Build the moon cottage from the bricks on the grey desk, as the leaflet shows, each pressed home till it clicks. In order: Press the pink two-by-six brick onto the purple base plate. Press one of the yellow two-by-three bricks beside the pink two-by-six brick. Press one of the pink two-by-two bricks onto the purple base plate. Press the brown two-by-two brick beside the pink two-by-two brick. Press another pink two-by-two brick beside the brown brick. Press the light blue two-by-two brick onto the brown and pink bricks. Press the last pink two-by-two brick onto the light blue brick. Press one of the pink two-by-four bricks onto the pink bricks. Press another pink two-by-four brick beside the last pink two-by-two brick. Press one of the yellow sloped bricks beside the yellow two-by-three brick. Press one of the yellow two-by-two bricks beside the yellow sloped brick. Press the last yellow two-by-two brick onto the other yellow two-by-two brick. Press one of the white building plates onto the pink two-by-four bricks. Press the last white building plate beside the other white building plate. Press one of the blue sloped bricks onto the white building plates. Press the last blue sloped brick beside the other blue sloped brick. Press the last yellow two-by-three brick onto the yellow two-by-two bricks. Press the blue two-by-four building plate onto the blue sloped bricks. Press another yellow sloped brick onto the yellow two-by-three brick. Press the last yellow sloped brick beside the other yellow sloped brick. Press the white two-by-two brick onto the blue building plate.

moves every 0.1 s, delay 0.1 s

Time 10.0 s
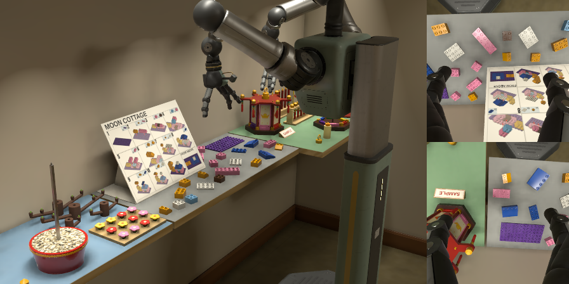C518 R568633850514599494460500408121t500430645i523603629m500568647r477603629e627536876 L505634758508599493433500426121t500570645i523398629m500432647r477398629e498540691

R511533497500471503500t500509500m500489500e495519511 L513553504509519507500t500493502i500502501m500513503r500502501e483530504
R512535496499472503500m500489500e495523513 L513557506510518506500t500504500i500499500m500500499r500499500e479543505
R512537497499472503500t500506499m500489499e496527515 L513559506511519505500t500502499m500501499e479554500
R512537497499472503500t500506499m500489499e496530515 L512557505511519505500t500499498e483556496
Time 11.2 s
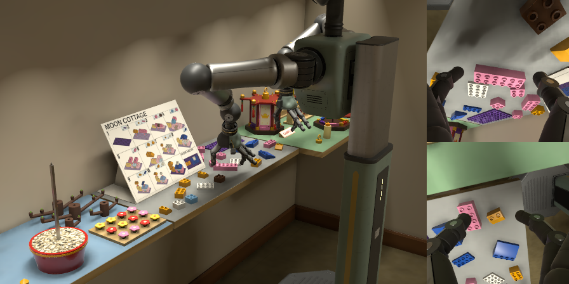C518 R582679846506600499578495438057t500456645i523603629m500530647r477603629e626572890 L514686763497594533400500491097t500559646i523400631m500445647r477400631e489587678

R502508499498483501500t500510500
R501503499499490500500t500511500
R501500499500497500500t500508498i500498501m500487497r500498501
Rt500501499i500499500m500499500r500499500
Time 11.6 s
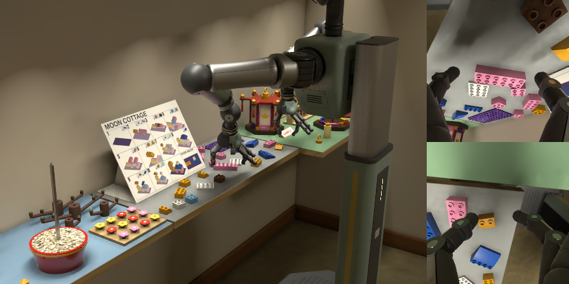C518 R583683846505600498592495461044t500466645i523603629m500527646r477603629e626575891 L514686763497594534400500492101t500560645i523399631m500441647r477399631e489587677

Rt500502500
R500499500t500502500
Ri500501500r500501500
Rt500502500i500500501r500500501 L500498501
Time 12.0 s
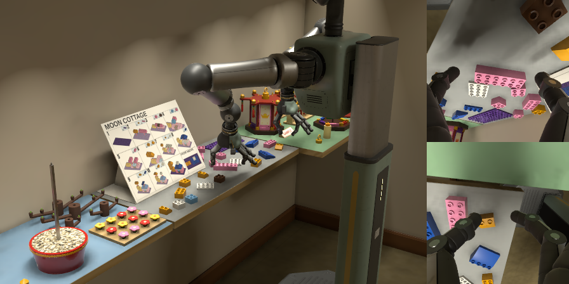C518 R583683846505600498592495461038t500470645i523602629m500526646r477602629e626575891 L514686763497594534400500492101t500560645i523399631m500441647r477399631e489587677

Ri500500501m500501500r500500501 L500496502
L499494509500501500500
L497494518500503500500
Ri500501499r500501499 L495497525501505500500
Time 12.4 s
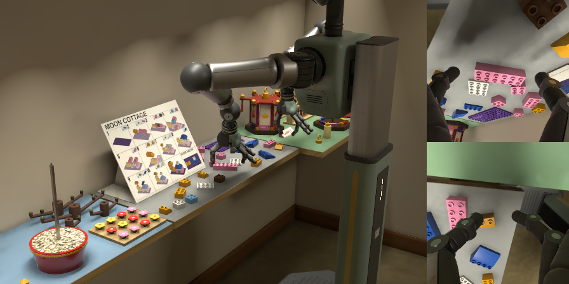C518 R583683846505600498592495461038t500471645i523602630m500526646r477602630e626575891 L514685765498594534400500492101t500560645i523399631m500441647r477399631e488586679

L495500526501507500500
L496503519500507500500
L498505510500506500500
L500504503
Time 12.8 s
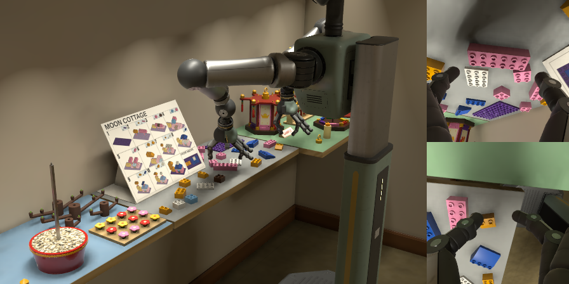C518 R583683846505600498592495461038t500471645i523602630m500527646r477602630e626575891 L512685775501594534400501501101t500560645i523399631m500441647r477399631e485586688

L500502500501501500500
hold
L501499499
hold
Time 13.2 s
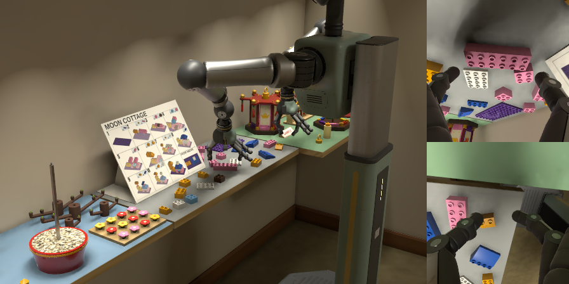C518 R583683846505600498592495461038t500471645i523602630m500527646r477602630e626575891 L511686776502594535400501505101t500560645i523399631m500441647r477399631e485586689

L501502500
L501507500499500500500
L502511499
L501512499
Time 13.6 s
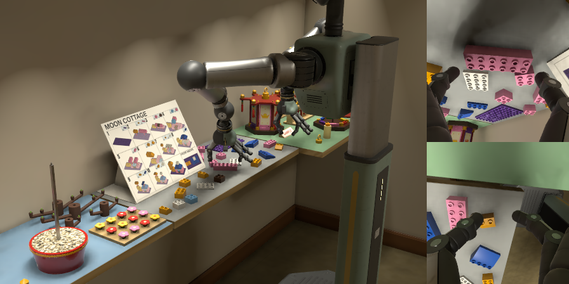C518 R583683846505600498592495461038t500471645i523602630m500527646r477602630e626575891 L512688777502594534400501505101t500560645i523399631m500441647r477399631e485587690

L501511499
L501508499
L501504500
L501501500
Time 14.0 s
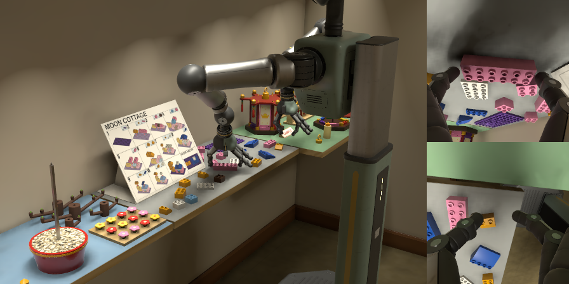C518 R583683846505600498592495461038t500471645i523602630m500527646r477602630e626575891 L512693776502594534400501504101t500560645i523399631m500441647r477399631e485590691

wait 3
Lt500495500i500498498m500503500r500498498
L500500499t500492500m500507500
Lt500489500m500510500
Lt500497500i500498498m500501500r500498498
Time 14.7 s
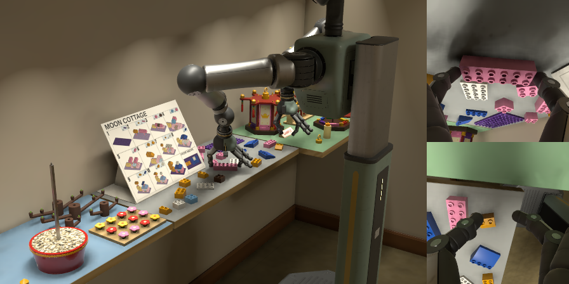C518 R583683846505600498592495461038t500471645i523602630m500527646r477602630e626575891 L512693776502594534400501504094t500556645i523399631m500445647r477399631e485591691

Lt500488501i500500499m500521501r500500499
Lt500474499i500502502m500544495r500502502
Lt500463495i500505504m500558486r500505504
Li500506504m500556486r500506504
Lt500460493i500506505m500557484r500506505
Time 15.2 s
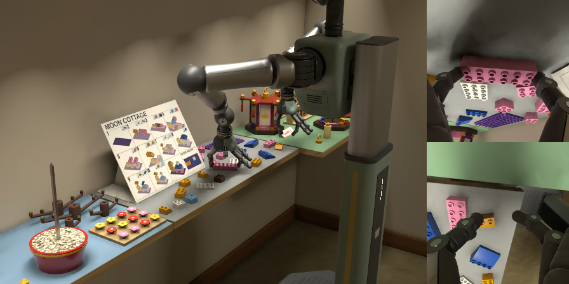C518 R583683846505600498592495461038t500471645i523602630m500527646r477602630e626575891 L512693776502594534400501504089t500554645i523403634m500448647r477403634e485591691

Li500507505r500507505
Li500507504r500507504
hold
L501497500
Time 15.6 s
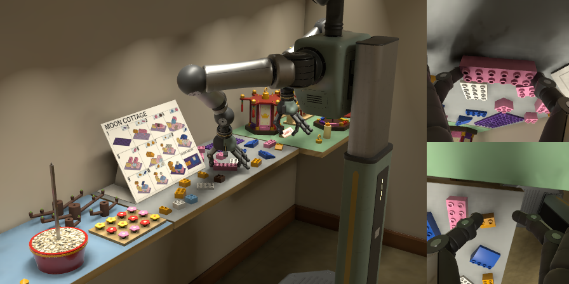C518 R583683846505600498592495461038t500471645i523602630m500527646r477602630e626575891 L512693776502594534400501504089t500554645i523411640m500448647r477411640e485591691

L501491500t500461494i500506503r500506503e499493501
L500483502500498500500i500507503r500507503e499489502
L501475507500495500500e498485507
L502474519500491501500i500505502r500505502
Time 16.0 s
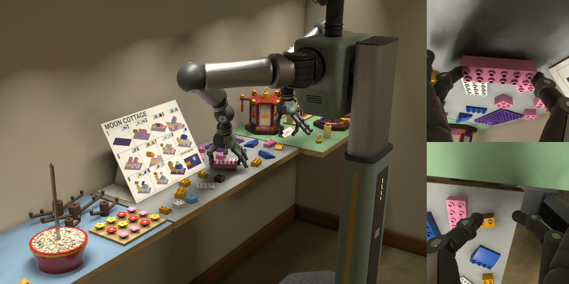C518 R583683846505600498592495461038t500471645i523602630m500527646r477602630e626575891 L511690777502594534400501503089t500554645i523418643m500448647r477418643e485588691

L502479536500487501500
L503488551500484500500
L503497557499483500500e501499570
L503502558500483501500e507501570
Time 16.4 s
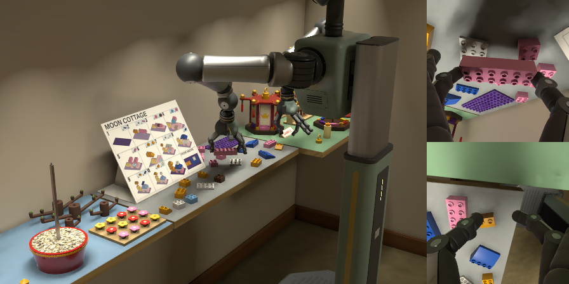C518 R583683846505600498592495461038t500471645i523602630m500527646r477602630e626575891 L512681791495594534401501485089t500554645i523422645m500448647r477422645e483583707

L503503558501484501500e512502566
L503503558501484500500
L503502557500484500500
L503503557500484501500
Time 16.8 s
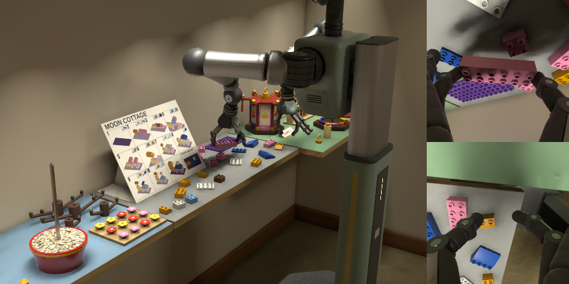C518 R583683846505600498592495461038t500471645i523602630m500527646r477602630e626574891 L512682818487594532408501461089t500554645i523422645m500448647r477422645e488584737

L502502559501484501500
L502502557501484501500
L502503553501484501500
L502503546501484501500e542509545
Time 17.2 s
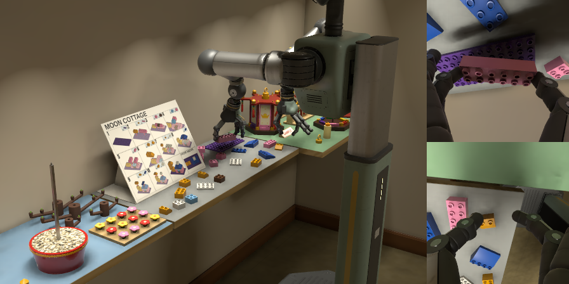C518 R583683846505600498592495461038t500471645i523602630m500527646r477602630e626575891 L513684843480594527421500439089t500554645i523422645m500448647r477422645e501589761

L501505537501484501500
L499505526501486501500
L499505513501489501500
L500504505501492501500
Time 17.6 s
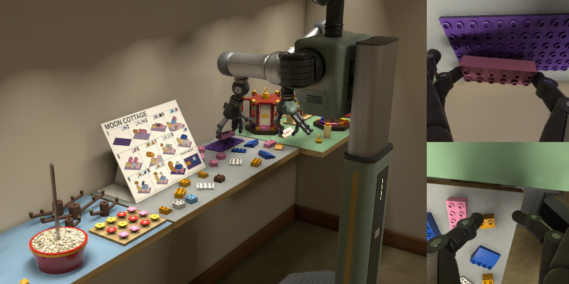C518 R583683847505600498592495461038t500471645i523602630m500527646r477602630e626575891 L514687861474594521437500422089t500554645i523422645m500448647r477422645e518594778

hold
hold
hold
hold
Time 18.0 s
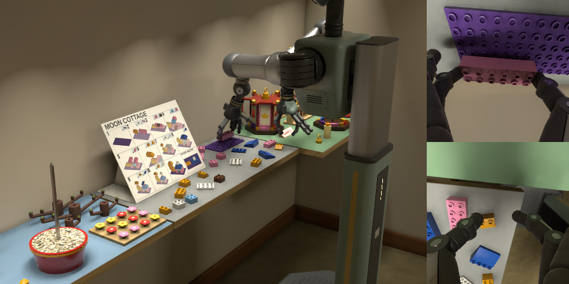C518 R583683846505600498592495461038t500471645i523602630m500527646r477602630e626575891 L514688862472594520443500418089t500554645i523422645m500448647r477422645e522595780

hold
hold
L499499498
hold
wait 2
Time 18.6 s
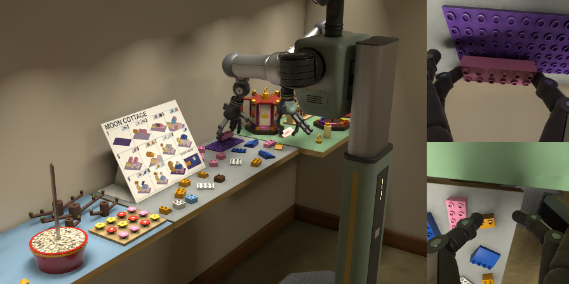C518 R583683846505600498592495461038t500471645i523602630m500527646r477602630e626575891 L513688862472594520443500418089t500554645i523422645m500448647r477422645e522595780

L501503497501500498500
L502506495501499497500
L501506495
L500505498
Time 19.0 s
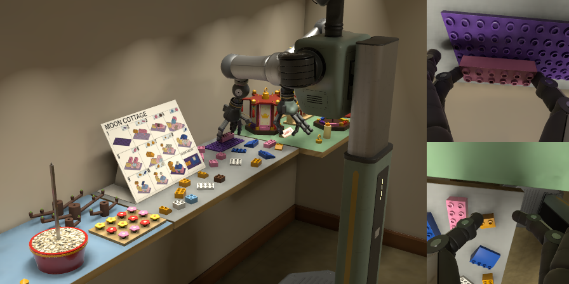C518 R583683846505600498592495461038t500471645i523602630m500527646r477602630e626575891 L514690861474594520443502418089t500554645i523422645m500448647r477422645e520596779

L500505499
L500506499
L500508499
L500510499
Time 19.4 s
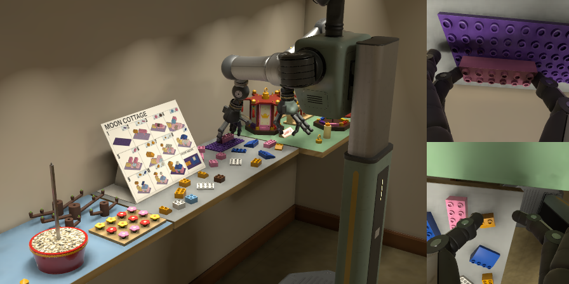C518 R583683846505600498592495461038t500471645i523602630m500527646r477602630e626575891 L514691861474594521444502417089t500554645i523422645m500448647r477422645e521598779

L500511499
L500510499
L500507498
L500504498
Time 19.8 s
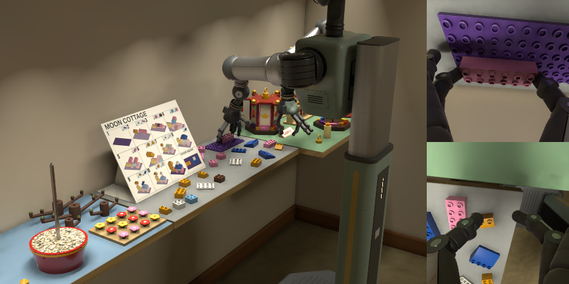C518 R583683846505600498592495461038t500471645i523602630m500527646r477602630e626575891 L514692861473594521444502417089t500554645i523422645m500448647r477422645e521598779

L500504498
hold
hold
L500502498t500480499m500531497
L500500498t500501500m500500501
